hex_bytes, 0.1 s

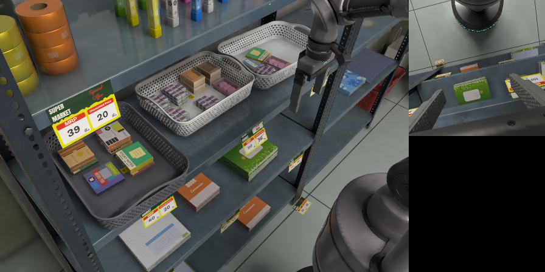R 298 615 773, 0 100 0, -71 0 -70, 110. Camera 703, 1 71 71, 100 -1 0

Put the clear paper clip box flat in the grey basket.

80080086C800800800000
